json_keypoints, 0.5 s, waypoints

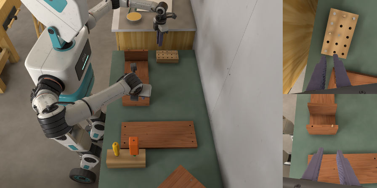R 420 -98 284, 1 46 -89, 100 0 1, 34. L 468 489 126, -1 -1 -100, 50 -87 1, 18. Base. Camera 544 -787 1180, -10 61 -78, 99 15 -1
{"right": {"points": [419.5, -153.1, 390.1, 393.3, -98.0, 283.4, 447.0, -97.9, 283.8]}, "left": {"points": [468.5, 490.6, 246.3, 477.3, 472.9, 126.4, 458.2, 505.8, 126.2]}, "base": [0.0, 0.0, 0.000]}

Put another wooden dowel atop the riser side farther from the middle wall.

{"right": {"points": [419.7, -153.0, 389.9, 393.3, -97.9, 283.2, 447.0, -97.8, 283.5]}, "left": {"points": [522.4, 510.4, 195.4, 532.7, 493.9, 75.5, 513.6, 526.9, 75.3]}, "base": [0.0, 0.1, 0.000]}
